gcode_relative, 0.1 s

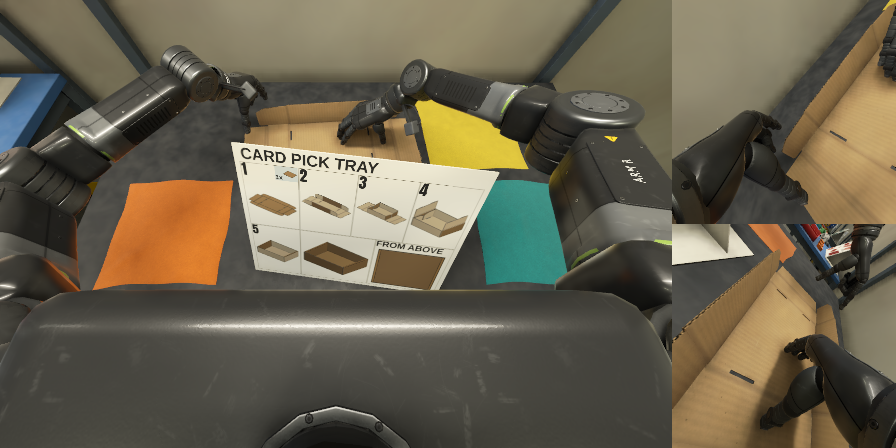R 561 -77 14, 12 1 -99, 2 100 1, 96, tips 15 -13 122, 21 105 124, 3 110 124, -12 107 122, -28 104 102. L 599 220 81, 8 -2 -100, -95 31 -9, 72, tips 16 13 123, 15 -106 124, 6 -44 74, -10 -40 66, -22 -39 60. Base. Head 0 66. Camera 59 2 573, 39 0 -92, 0 -100 0

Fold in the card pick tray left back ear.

T1 G91 G1 X0.0 Y0.0 Z0.0 A0.0 B0.0 C0.0 S90.8
T1 M100 (thumb) -0.2 1.1 -0.1
T1 M100 (middle) 0.0 -1.3 0.0
T2 G91 G1 X0.0 Y0.4 Z-7.7 A0.0 B0.0 C0.0 S72.1
